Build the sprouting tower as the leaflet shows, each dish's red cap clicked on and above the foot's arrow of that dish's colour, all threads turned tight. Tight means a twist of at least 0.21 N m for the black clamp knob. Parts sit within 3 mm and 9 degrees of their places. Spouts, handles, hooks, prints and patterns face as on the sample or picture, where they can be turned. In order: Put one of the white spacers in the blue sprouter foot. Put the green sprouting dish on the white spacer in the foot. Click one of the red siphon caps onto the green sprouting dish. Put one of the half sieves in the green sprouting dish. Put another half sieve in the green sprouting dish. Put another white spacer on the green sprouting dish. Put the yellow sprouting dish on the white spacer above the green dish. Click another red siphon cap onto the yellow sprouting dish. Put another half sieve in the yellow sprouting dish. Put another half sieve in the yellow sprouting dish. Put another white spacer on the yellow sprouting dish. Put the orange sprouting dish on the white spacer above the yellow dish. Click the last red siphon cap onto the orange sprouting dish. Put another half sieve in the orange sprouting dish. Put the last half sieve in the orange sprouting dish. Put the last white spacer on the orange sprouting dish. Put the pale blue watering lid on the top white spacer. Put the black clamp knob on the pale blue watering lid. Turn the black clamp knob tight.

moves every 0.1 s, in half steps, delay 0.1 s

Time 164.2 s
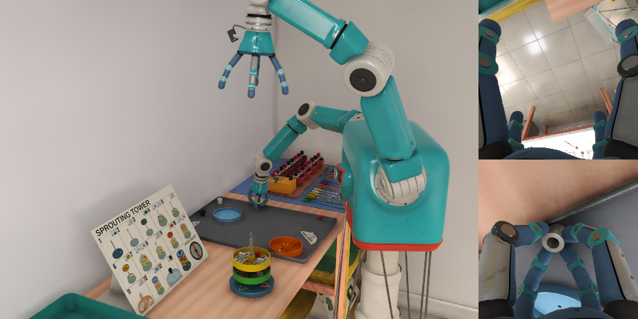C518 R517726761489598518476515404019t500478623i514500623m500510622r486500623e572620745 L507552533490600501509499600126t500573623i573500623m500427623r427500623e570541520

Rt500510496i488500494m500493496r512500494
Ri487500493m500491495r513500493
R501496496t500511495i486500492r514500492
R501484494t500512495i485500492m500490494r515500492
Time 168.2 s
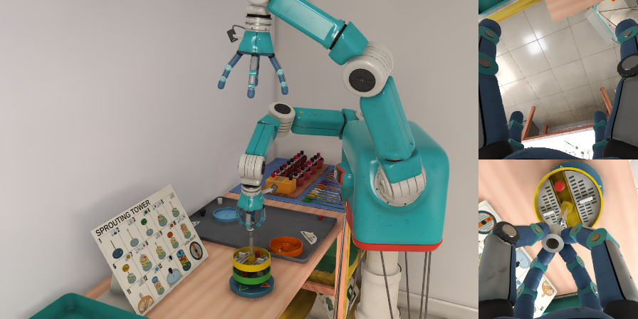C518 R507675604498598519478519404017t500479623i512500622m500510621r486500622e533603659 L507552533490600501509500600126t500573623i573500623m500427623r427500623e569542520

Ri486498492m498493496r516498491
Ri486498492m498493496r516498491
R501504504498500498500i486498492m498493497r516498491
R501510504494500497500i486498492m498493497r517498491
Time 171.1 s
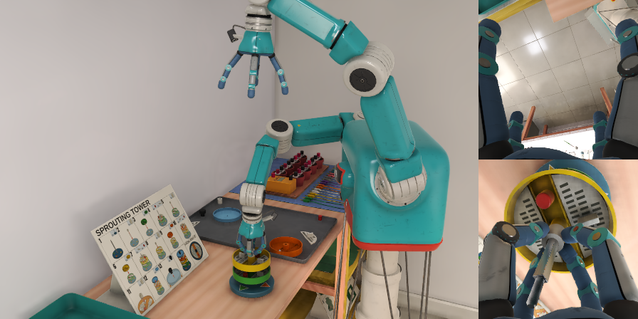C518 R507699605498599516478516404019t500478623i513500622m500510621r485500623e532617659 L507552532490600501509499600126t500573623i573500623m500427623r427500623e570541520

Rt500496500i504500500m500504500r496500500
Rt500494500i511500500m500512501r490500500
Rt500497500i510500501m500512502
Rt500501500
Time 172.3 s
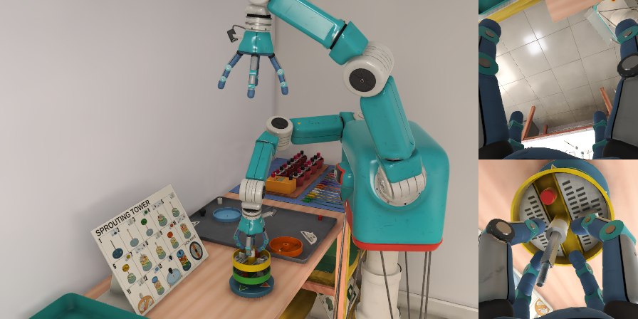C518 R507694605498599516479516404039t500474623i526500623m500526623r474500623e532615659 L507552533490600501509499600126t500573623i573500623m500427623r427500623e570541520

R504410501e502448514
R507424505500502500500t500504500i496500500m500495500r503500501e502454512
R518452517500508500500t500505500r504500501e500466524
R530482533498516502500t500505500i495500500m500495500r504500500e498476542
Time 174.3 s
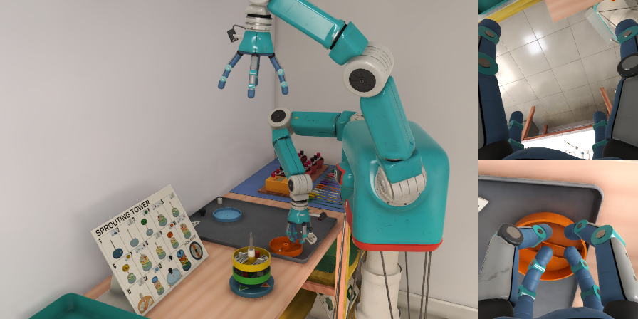C518 R552715655500600500406500466022t500482623i518500623m500518623r482500623e540619713 L507552533490600501509499600126t500573623i573500623m500427623r427500623e569542520

R509506509
hold
hold
R500510500500502500500
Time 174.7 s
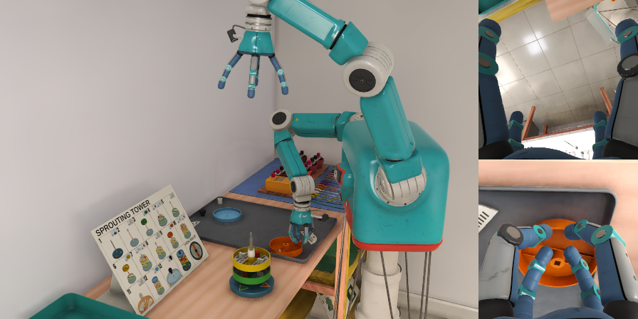C518 R554716657500600500405500469022t500482623i518500623m500518623r482500623e541622716 L507552533490600501509499600126t500573623i573500623m500427623r427500623e569542520

R500522500
R500532500500502500500
R500534500
R502530500500502502500
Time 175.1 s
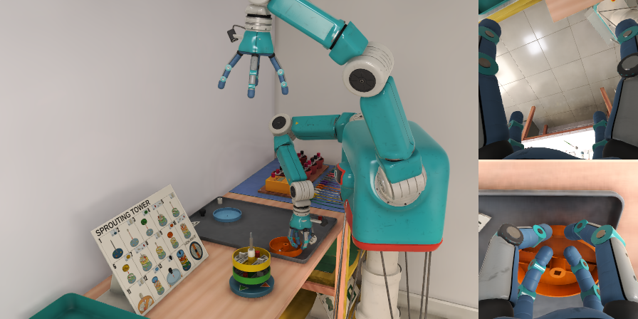C518 R553722657500600500404500471022t500482623i518500623m500518623r482500623e542626716 L507552533490600501509499600126t500573623i573500623m500427623r427500623e569542520

R502524500
R502512500500500500500
hold
hold
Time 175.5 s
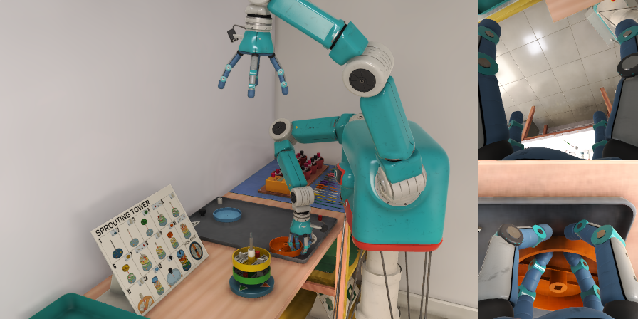C518 R554726657500600500404500471022t500482623i518500623m500518623r482500623e542630715 L507552533490600501509499600126t500573623i573500623m500427623r427500623e569542520

Rt500504500i496500500m500496500r504500500
Rt500505500m500495500r505500500
Rt500505500i495500500m500495500r505500500
Rt500505500i495500500m500494500r506500500
Rt500505500i495500500m500494500r506500500
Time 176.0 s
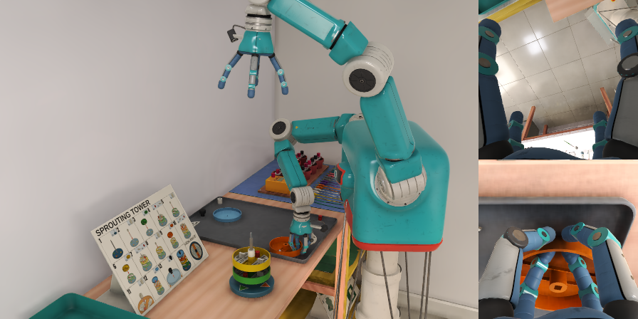C518 R554726657500600500404500471013t500487623i514500623m500513623r487500623e542630715 L507552533490600501509499600126t500573623i573500623m500427623r427500623e569542520

Rt500505500i495500500m500494500r506500500
Ri495500500m500494500r506500500
Rt500501499i498500499m500498499r502500499
Rt500518488i476500483m500475482r525500482
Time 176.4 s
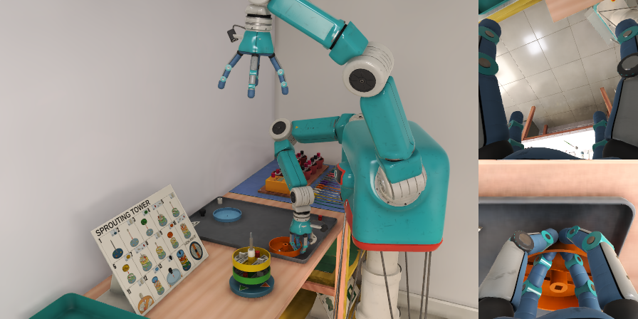C518 R554726657500600500404500471006t500490624i510500624m500509625r491500625e542630715 L507552533490600501509499600126t500573623i573500623m500427623r427500623e569542520

Rt500531473i461500458m500460456r540500456
Rt500537460i457500438m500457436r543500436
Ri458500440m500458438r542500438
Rt500535462r542500439
Rt500535463
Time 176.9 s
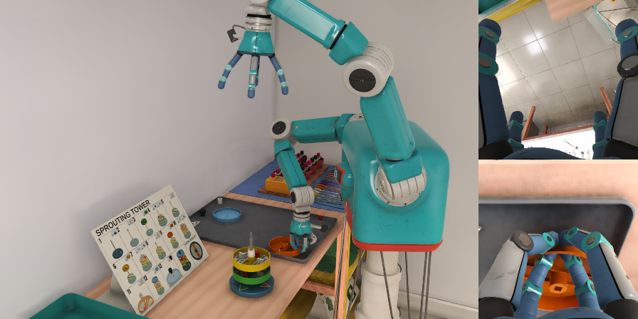C518 R554726657499600500404499471000t500493622i507500622m500507622r494500622e542630715 L507552532490600501509499600126t500573623i573500623m500427623r427500623e569542520

hold
R502496500
R500484500e496484499
R500468500e496472501
R499448496498496500500e496458499
R493434491498490500500
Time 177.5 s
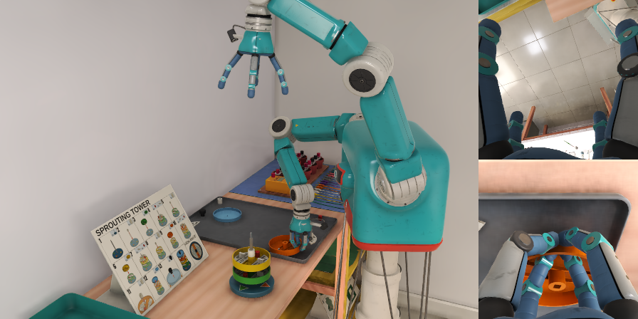C518 R554723657499600500404499471000t500493621i507500622m500507622r494500622e542627715 L507552533490600501509499600126t500573623i573500623m500427623r427500623e569542520

R482434485500478500500
R475442478500468500500
R472448474498464500500t500534464r541500441
R472454474498464500500i457500439m500459440r540500442
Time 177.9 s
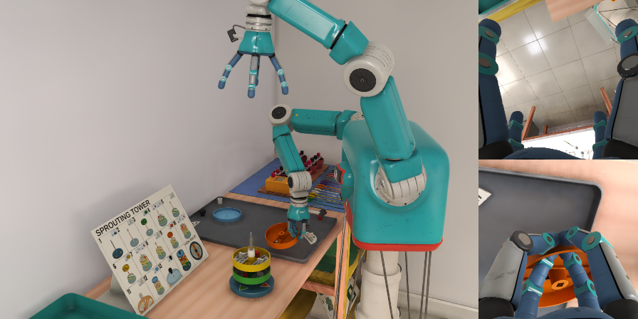C518 R550710654499600499410499457000t500493621i508500622m500505622r496500622e540615714 L507552533490600501509499600126t500573623i573500623m500427623r427500623e570541520

R469454475498464502500
R472454474498464502500
R472454474500462502500
R471454476500462502500
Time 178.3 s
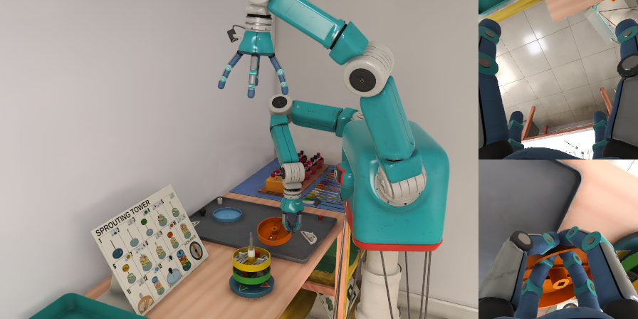C518 R543700649499600497425497434000t500493621i508500622m500505622r495500622e539605709 L507552533490600501509499600126t500573623i573500623m500427623r427500623e570541520

R469454475498464502500
R469454475498464502500e503464482
R471454476498462502500
R472454474500462502500i457500437
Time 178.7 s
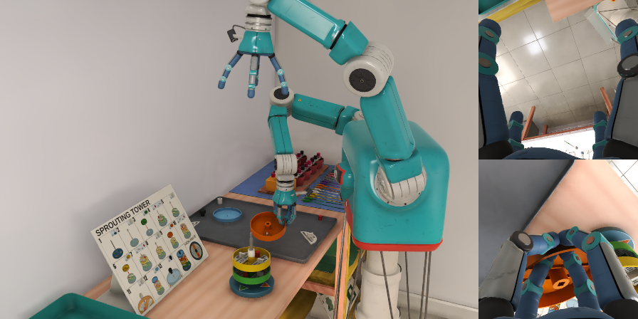C518 R536691643499600496446496416000t500493621i508500622m500505622r495500622e539596706 L507552533490600501509500600126t500573623i573500623m500427623r427500623e569542520

R471454476500462502500
R473456476498464502500
R471456476497464504500
R471456478499462504500
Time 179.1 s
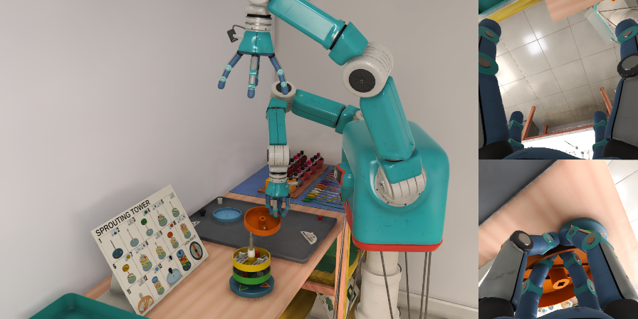C518 R530682638499600495472494404000t500493621i508500622m500505622r495500622e539592703 L507552533490600501509499600126t500573623i573500623m500427623r427500623e569542521

R471458480500464502500
R470462483500466502500
R473474490497470504500e499494492
R477486495497476504500
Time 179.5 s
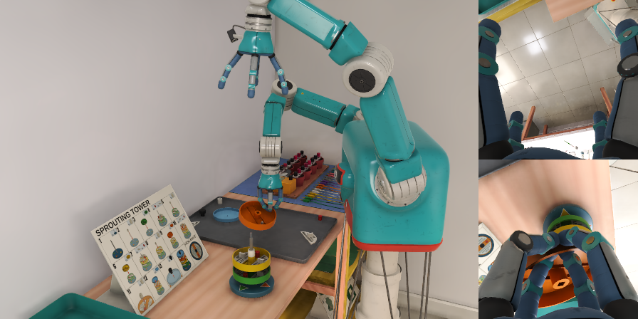C518 R523673634499600494499494400000t500493621i508500622m500505622r495500622e539590701 L507552532490600501509499600126t500573623i573500623m500427623r427500623e569542521

R478494485500474502500
R476496470500468502500
R474498458499466504500t501534465m501459441r541499443
R474502454499466504500
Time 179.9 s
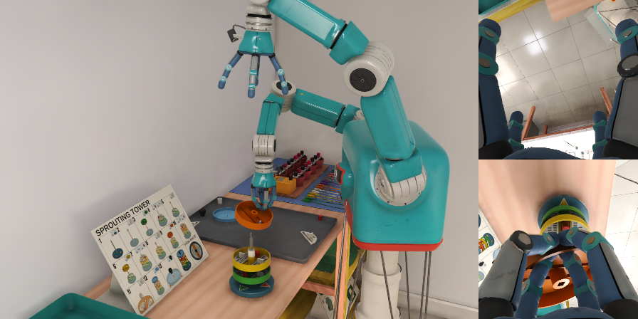C518 R517672630498600492520493402000t500493621i508500622m500505622r495500622e538591698 L507552533490600501509499600126t500573623i573500623m500427623r427500623e570541520

R482508461499472504500
R488514472497480504500t501534465i458500436m501459441r541499443
R494520485498488502500
R499522496
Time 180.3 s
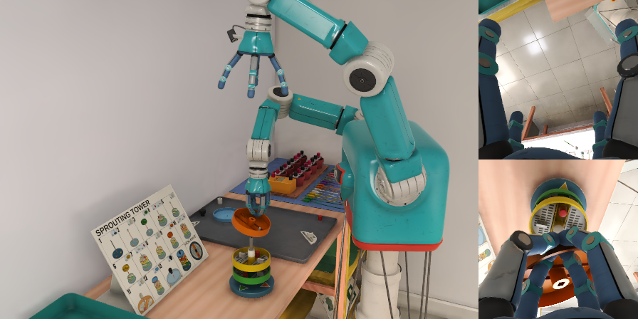C518 R513674621498600491540493409000t500493621i508500622m500505622r495500622e534595691 L507552532490600501509499600126t500573623i573500623m500427623r427500623e570541520

R502512500
hold
hold
Rt501534465i458500435m501459441r541499444
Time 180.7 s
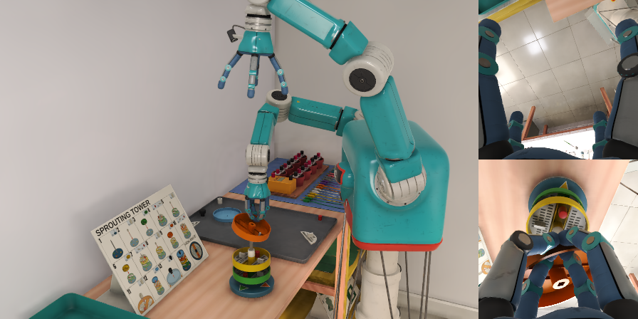C518 R512677621498600491542492410000t500493621i508500622m500505622r495500622e534597691 L507552533490600501509499600126t500573623i573500623m500427623r427500623e570541520

R500498500t501534465m501459441r540499444
R500498500499500496500t501534465m501459441r540499444
R500498500495498491500t501534465m501459441r540499445
R498498500492498483500t501534465m501459441e499514508
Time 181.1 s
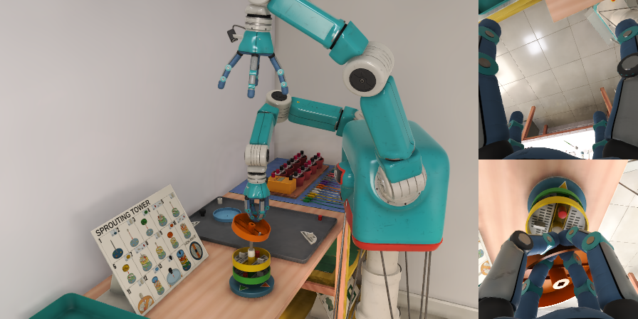C518 R512677621500599490542491410000t500493621i508500622m500505622r495500622e534598691 L507552533490600501509499600126t500573623i573500623m500427623r427500623e570541520

R496498499489498476500t501534465m501459441r540499445
R496498499486496472500t501534465i458500434m501459441r540499445
R496498499486496472500t501534465m501459441r540499445
R498498500491496480500t501534465m501459441r540499445
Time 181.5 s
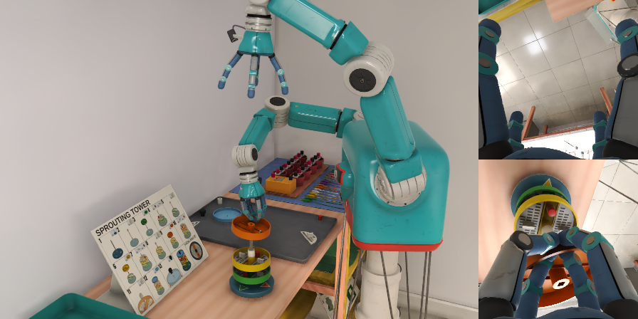C518 R511677621519597482541475412000t500493621i508500622m500505622r495500622e533603693 L507552532490600501509499600126t500573623i573500623m500427623r427500623e570541520

R500498500494498489500t501534465m501459441r540499445
Rt502534466m501459442r540499446
R502498500500500498500t502534466m501459442r540499446
Rt502534466m501459442r540499446
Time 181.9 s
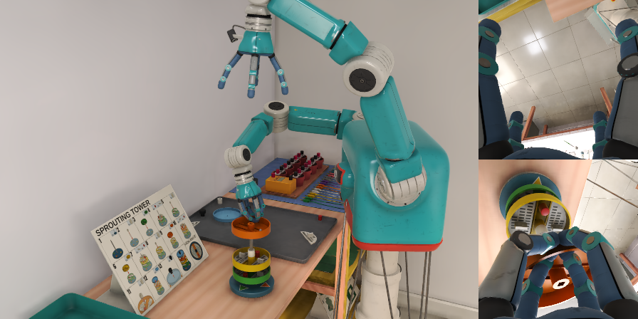C518 R511677621526594478540469414000t500493621i508500622m500505622r495500622e532608693 L507552533490600501509499600126t500573623i573500623m500427623r427500623e570541520

Rt502534465m501459442r540499446
Rt502534465i458500433m502459442r540499446
R498502500500496502500t502534465m502459442r540499446
R496508499498494502500t502534465m502459442r540499446
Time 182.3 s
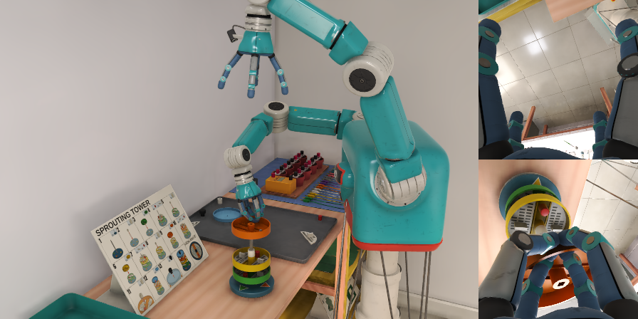C518 R511677620527594479541469414000t500493621i508500622m500505622r495500622e532608693 L507552533490600501509499600126t500573623i573500623m500427623r427500623e570541520

R498514498t502534465m502459442r540499446
R500516498500498500500t502534466m502459443r540499447
R502518500t502534466m502459443r540499447
R502522500t502534466m502459443r540499447
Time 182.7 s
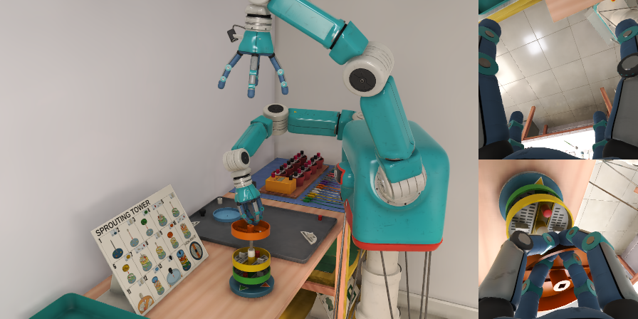C518 R510680620527594478543468416000t500493621i508500622m500505622r495500622e532610692 L507552533490600501509500600126t500573623i573500623m500427623r427500623e570541520

R502526500t502534465m502459443r540499447
R502528500t502535464m502459443r540499447
R502530500t502535464i458499432m502459443r540499447
R502530502t502535464m502460444r541499447
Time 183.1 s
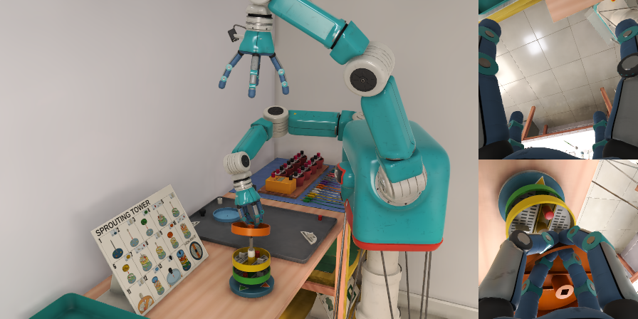C518 R510683620526594476543467416000t500493622i509500622m500505622r495500622e532613693 L507552533490600501509500600126t500573623i573500623m500427623r427500623e570541520

R504522501t502534466m502459443r540500444
Rt502534466i457499432m502459444
Rt502534466i457499432m502458444
Rt502534466i458499433m502459444
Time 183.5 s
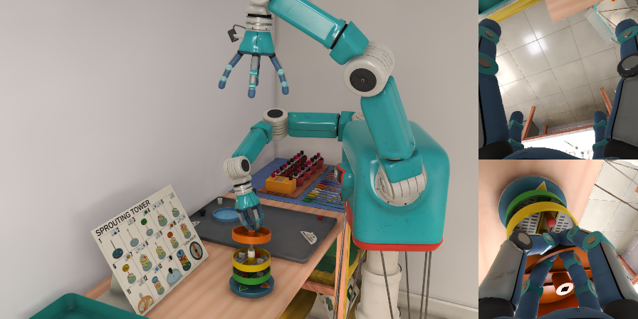C518 R511686620527594477543467416000t500493621i509500622m500505621r496500621e532615692 L507552533490600501509500600126t500573623i573500623m500427623r427500623e570541520

Rt502534466i458499433m502459445
R502500498t502534467i458499433m502459445
R502492498t502534467i458499433m502459445e499490496
R502480498t502534467i458499433m502459445e501478496
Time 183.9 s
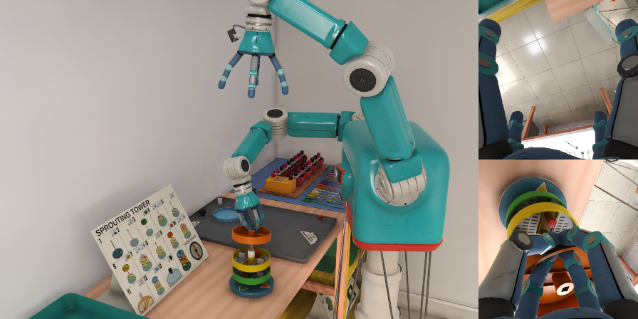C518 R511686620527594478543468416000t500493621i509500622m500505622r496500621e532615692 L507552533490600501509500600126t500573623i573500623m500427623r427500623e570541520

R502466498502500500500t502533467i458499433m502459445r540500443e500478498
R502460498t502533467i458499433m502459445e502478500
R502462498502500500500t502533467m502459445
R502468498t502533468i458499433m502459446
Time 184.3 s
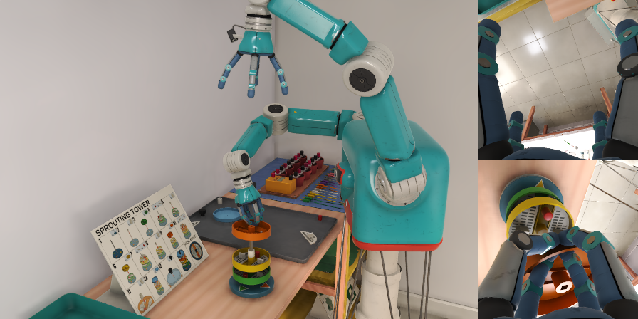C518 R511680620527594480543469415000t500493621i509500622m500505622r496500621e532610691 L507552533490600501509500600126t500573623i573500623m500427623r427500623e570541520

Rt502533468i458499433m502459446
R502492500t502533468i458499433m502459446
Rt502533468m502459446
Rt502533468i458499432m502459446
R502498500t502533468i458499432m502459446r540500442
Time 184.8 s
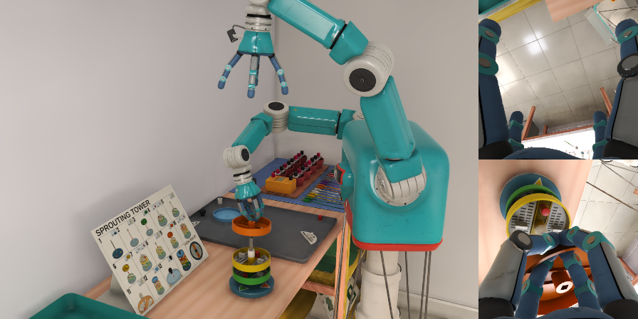C518 R511677620527594480543470415000t500493621i509500622m500505622r496500621e532608691 L507552533490600501509499600126t500573623i573500623m500427623r427500623e570541520

R500500502505500497500t502533468i458499432m502459446
R500504502509502495500t502533468i458499432m502459446
R500508500509502495500t502533468i458499432m502459447
R500510500509502495500t502533468i458499432m502459447
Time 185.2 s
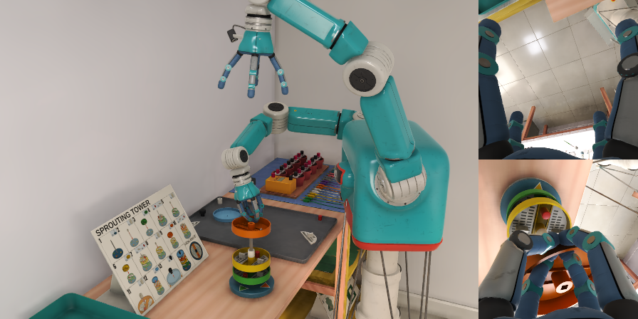C518 R510678620529594484542472413000t500493621i508500622m500505622r496500621e532608689 L507552533490600501509499600126t500573623i573500623m500427623r427500623e570541520

R500512500t502533468i458499432m502459446
R500514500t502533468i458499432m502459446r540500441
R502516500500500500500t502533468i458499432m502459446
R502516500t502533468i458499432m502459446
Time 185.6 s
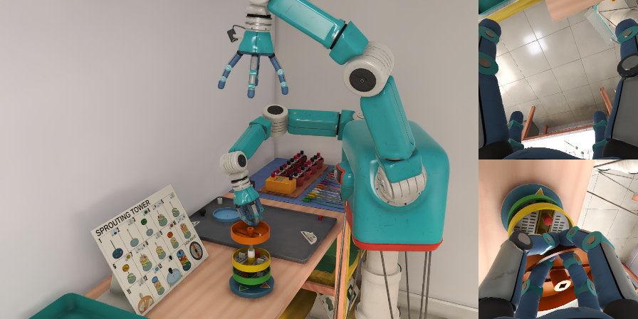C518 R510682620531594486541474412000t500493621i508500622m500505622r495500622e531610687 L507552533490600501509499600126t500573623i573500623m500427623r427500623e570541520

R500516500t502533469i458499432m503459447
R500516500t502533469i458499432m503459447
R502514502t502533469i458499432m503459447r540500440
R500512502t502532469i458499432m503459447
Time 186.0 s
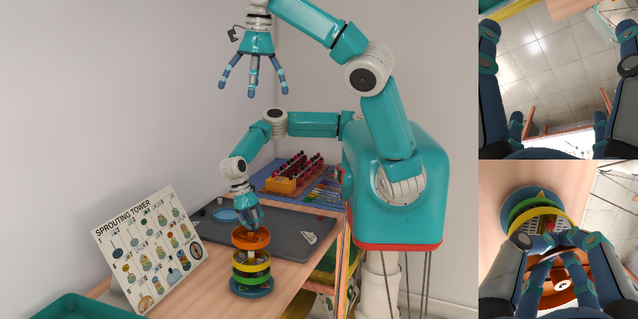C518 R510686620531594487541474412000t500493621i508500622m500505622r495500622e531613686 L507552533490600501509499600126t500573623i573500623m500427623r427500623e570541520

R500506500t502533469i458499432m503460447
R500500500t502532469i458499432m503460447
Rt502532469i458499432m503459447r540500439
Rt502532470i458499432m503459447
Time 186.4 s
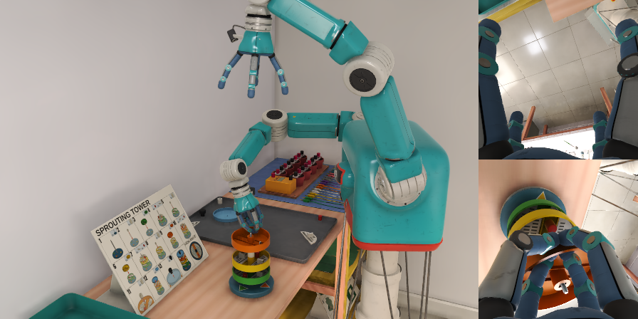C518 R510687620531594487541474412000t500493621i508500622m500505622r495500622e531614686 L507552533490600501509499600126t500573623i573500623m500427623r427500623e570541520

R500498500t502532470i458499432m503460447
R500504500t502532470i458499432m503460447
R500512500t502532470i458499432m503460448
R498522500500498500500t502532470i458499432m503459447
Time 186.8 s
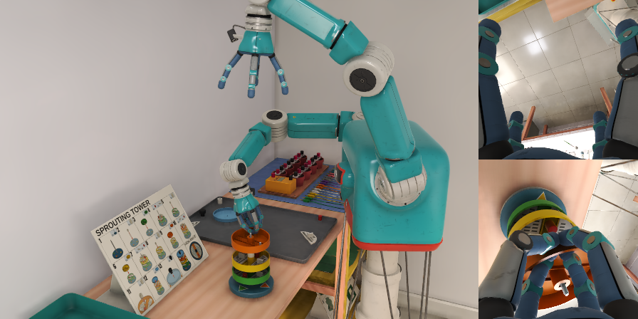C518 R510688620531594487541474412000t500493621i508500622m500505622r495500622e531615686 L507552533490600501509499600126t500573623i573500623m500427623r427500623e570541520

R498526502t502532470i458499432m503460448e499512492
R498522500t502532470i458499432m503460448r540500438
R500516500t502526479i460499450m502464463r537499456
R500508500t501510494i481499487m502485490r517500488
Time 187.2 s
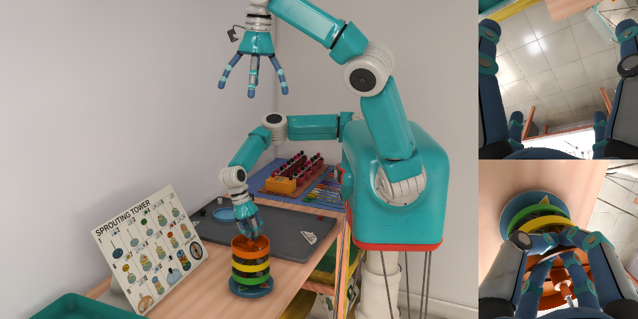C518 R510694620532594487542474413000t500493621i508500622m500505622r495500622e531617685 L507552532490600501509499600126t500573623i573500623m500427623r427500623e570541520

Rt500499500i501500500m500501500r499500500
Rt500498500i502500500m500502500r498500500
R502498500t500497500i503500500m500503500r497500500
Rt500497499i504500499m500503499r497500499
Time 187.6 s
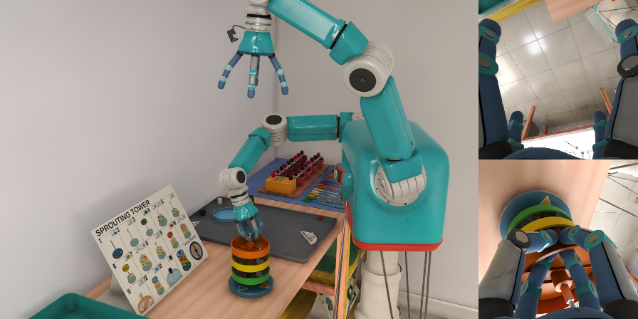C518 R510694621531594487542474413005t500490622i511500623m500508623r492500623e531618684 L507552533490600501509499600126t500573623i573500623m500427623r427500623e570541520

Rt500494500i506500500m500507500r491500500
Rt500493500i507500500m500507500r490500500
Rt500496501i503500501m500506501r490500501
Rt500499501r491500502
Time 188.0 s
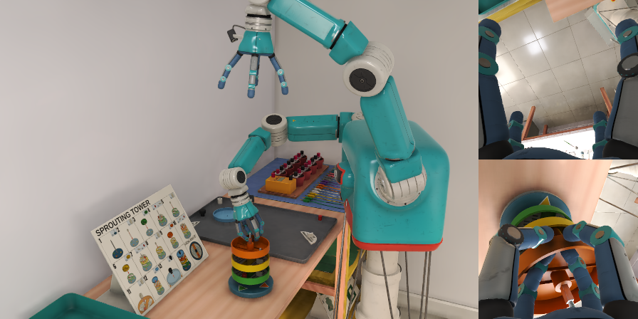C518 R510694621531594487542474413018t500483622i517500622m500514622r486500621e531618684 L507552533490600501509499600126t500573623i573500623m500427623r427500623e570541520

Rr493500502
hold
Rm500501500
Rr496500502
Rr497500502
R502496500
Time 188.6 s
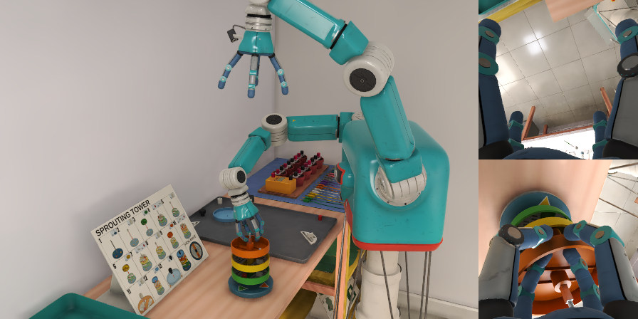C518 R510694621531594487542474413020t500483623i517500623m500517623r482500622e531618685 L507552533490600501509499600126t500573623i573500623m500427623r427500623e570541520

R502484500r497500502
R502468500t500496500i504500500m500504500r494500502
R506448503500498502500r498500500
R512440512i503500500m500503500r501500499
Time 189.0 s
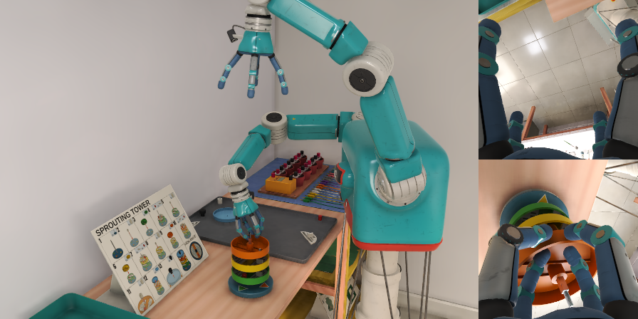C518 R510690621531594487542474413024t500481623i518500623m500518623r478500624e531616685 L507552533490600501509499600126t500573623i573500623m500427623r427500623e570541520

R526460532502500502500
R539490554503504505500e514468559
R550512574505504505500
R558522585505504507500
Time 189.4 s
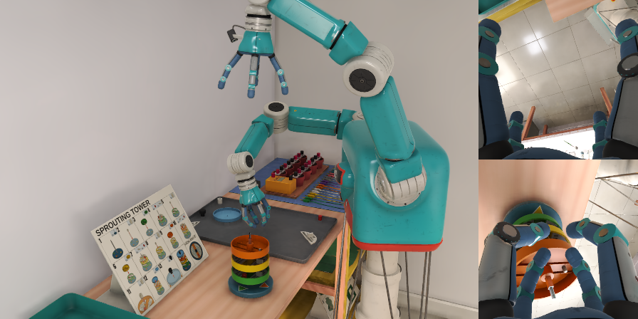C518 R516684629528595488542477412028t500479623i520500623m500520623r479500623e533609694 L507552533490600501509499600126t500573623i573500623m500427623r427500623e570541520

R562526590503504507500
R562526590503504507500
R562526588505504507500e540490573
R562526588505504507500e544488569
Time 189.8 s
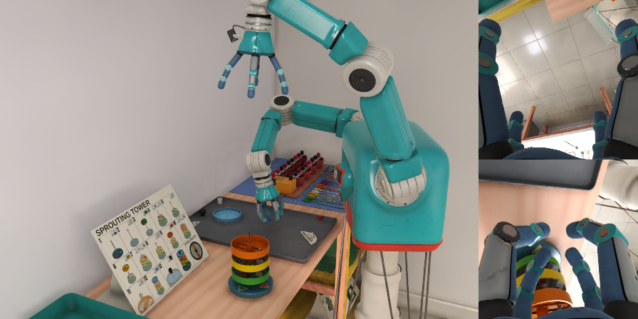C518 R529690649523597490540482410028t500479623i520500623m500520623r479500623e540607713 L507552533490600501509499600126t500573623i573500623m500427623r427500623e569542520

R560526588505504507500e550492570
R562528588505504507500e556500571
R562526588503504507500e561500566
R562526588503504507500
